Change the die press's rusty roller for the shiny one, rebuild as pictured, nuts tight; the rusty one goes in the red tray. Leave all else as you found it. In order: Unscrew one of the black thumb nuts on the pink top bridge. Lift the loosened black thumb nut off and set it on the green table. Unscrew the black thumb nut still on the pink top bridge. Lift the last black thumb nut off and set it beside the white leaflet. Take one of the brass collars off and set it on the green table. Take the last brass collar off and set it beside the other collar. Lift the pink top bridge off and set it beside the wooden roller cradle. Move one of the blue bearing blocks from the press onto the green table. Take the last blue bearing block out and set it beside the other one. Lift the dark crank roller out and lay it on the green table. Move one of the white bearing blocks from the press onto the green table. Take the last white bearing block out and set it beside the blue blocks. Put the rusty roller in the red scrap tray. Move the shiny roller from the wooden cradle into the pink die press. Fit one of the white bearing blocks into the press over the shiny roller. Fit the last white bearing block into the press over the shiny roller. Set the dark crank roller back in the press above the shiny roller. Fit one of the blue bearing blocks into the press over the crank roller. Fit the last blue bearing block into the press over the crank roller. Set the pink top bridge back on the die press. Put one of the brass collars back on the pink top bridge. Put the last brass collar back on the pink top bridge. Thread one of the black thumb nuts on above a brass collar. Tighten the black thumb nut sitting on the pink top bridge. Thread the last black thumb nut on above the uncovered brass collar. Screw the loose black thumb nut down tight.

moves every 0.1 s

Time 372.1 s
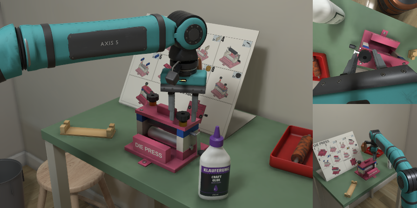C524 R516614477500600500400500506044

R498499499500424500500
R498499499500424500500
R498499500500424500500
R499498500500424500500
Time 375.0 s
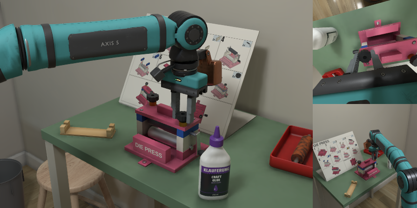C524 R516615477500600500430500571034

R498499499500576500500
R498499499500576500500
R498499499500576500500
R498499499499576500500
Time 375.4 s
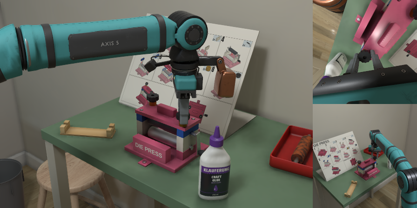C524 R516615477500600500506500600034

R498499499499576500500
R498499499500576500500
R498499499500576500500
R498499499500576500500
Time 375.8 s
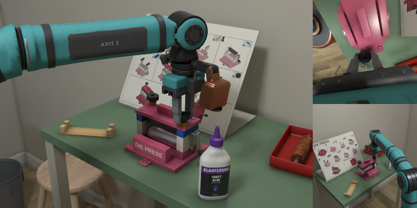C524 R516615477500600500578500562034

R498499499500576500500
R498499499500576500500
R498499500500575500500
R498499500500575500500
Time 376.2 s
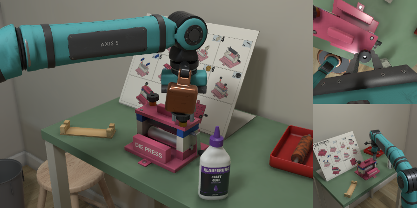C524 R516615477500600500599500484034

R498499500500576500500
R498499499500564500500
R498499499500542500500
hold
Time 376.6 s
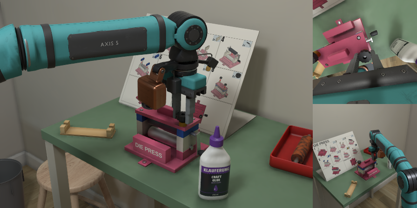C524 R516615477500600500563500423034

hold
hold
hold
R498499500500499500510
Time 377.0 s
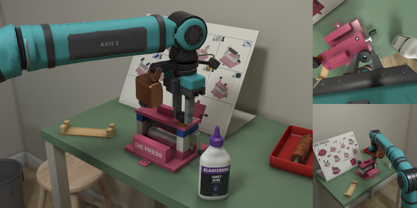C524 R516615477500600500559500419034

hold
hold
hold
R499498499500496500500
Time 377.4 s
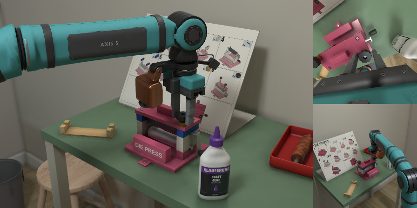C524 R516615477500600500559500419044

R499498499500477500500
R499498499500455500500
R499499499500436500500
R499499500500428500500
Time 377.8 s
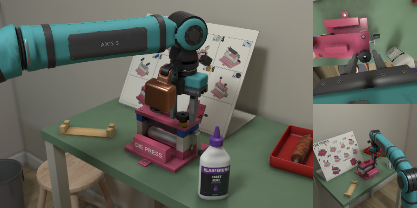C524 R516615477500600500589500455044

R499499500500425500500
R498498500500424500500
R498498499500424500500
R498498499500424500500
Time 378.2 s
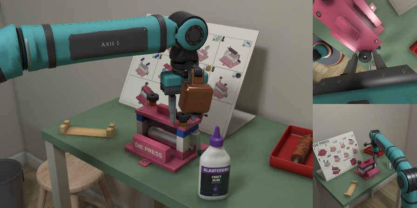C524 R516615477499600500593501536044

R499498499500424500500
R499499500500424500500
R499499500501424499500
R499499499501424499500
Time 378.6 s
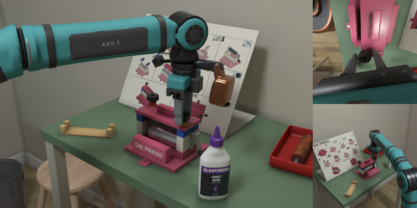C524 R516615477499600499536501593044

R498498499501424500500
R498498499500424500500
R499498500500424500500
R499498500500425500500
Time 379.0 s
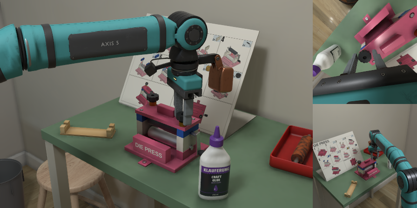C524 R516615477500600499455500589044

R499498499500425500500
R499499499500424500500
R499499499501424500500
R498499499501424500500
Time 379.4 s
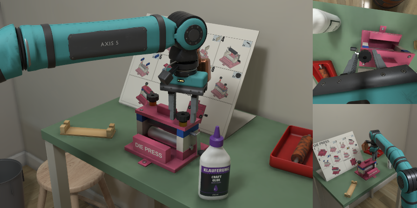C524 R516615477500600500404500526044

R498498499501424500500
R498498500500424500500
R499498500500424500500
R499499500500424500500
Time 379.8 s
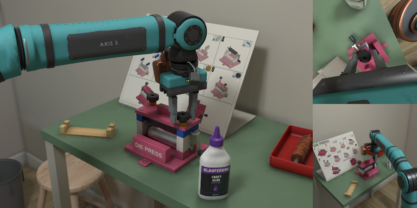C524 R516615477500600500416500446044

R499499500500424500500
R498499499500424500500
R498499500500425500500
R499499499500428500500
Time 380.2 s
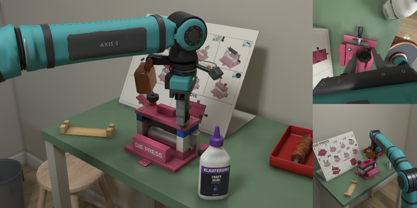C524 R516615477500600501483501401044

R499498500500448500500
R499498499499470500500
hold
R498499500500497500482
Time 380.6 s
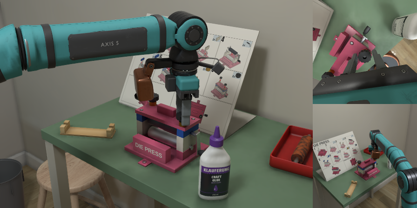C524 R516615477500600500519500402044

hold
hold
R499499499500500500500
R499499499500504500500
R499499499500523500500
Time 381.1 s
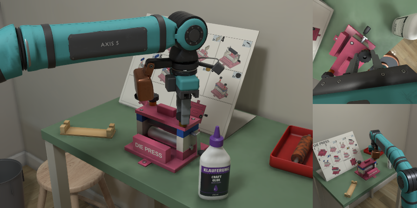C524 R516615477500600500519500402034

R499499500500546500500
R499499500500564500500
R499499500500572500500
R499499499500575500500
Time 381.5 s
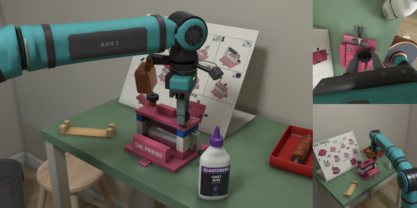C524 R516615477500600500463500407034

R499499499500576500500
R499499499500576500500
R499499499500576500500
R499499499500576500500
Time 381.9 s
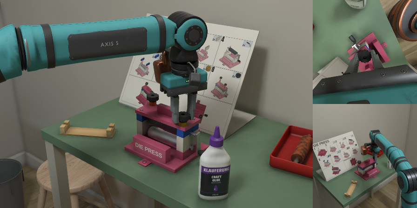C524 R516615477500600500406500465034

R498499499500576500500
R498499499500576500500
R498499499500576500500
R498499499500576500500
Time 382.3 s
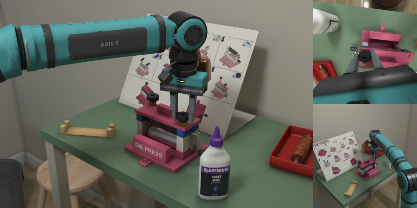C524 R516615477500600500411500546034

R498499499500576500500
R498499499500576500500
R498499499500576500500
R498499499500576500500
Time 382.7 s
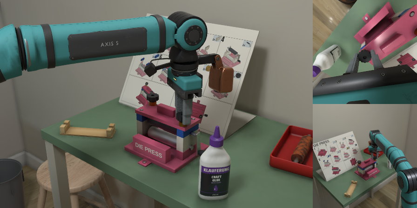C524 R516615477500600500475500597034

R498499499500576500500
R498499499500576500500
R498499499500576500500
R498499499500576500500
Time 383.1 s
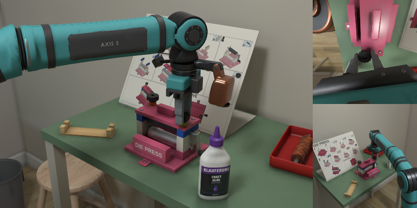C524 R516615477500600500555500583034

R498499500500575500500
R498499500500576500500
R498499500500576500500
R498499500500576500500
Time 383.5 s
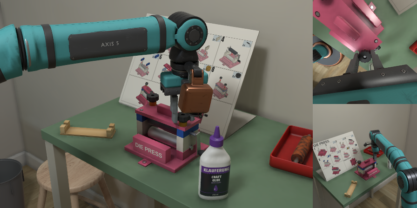C524 R516615477500600500599500515034

R498499500500576500500
R498499500500576500500
R498499500500572500500
R499499500500553500500
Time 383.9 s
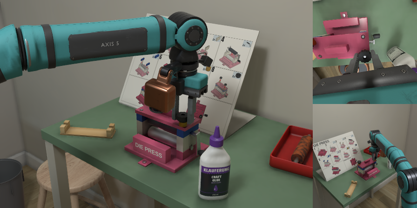C524 R516615477500600500578500437034

hold
hold
hold
hold
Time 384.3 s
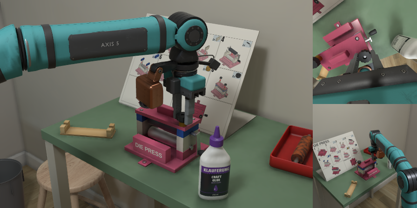C524 R516615477500600500559500419034

hold
R499499500500500500510
hold
hold
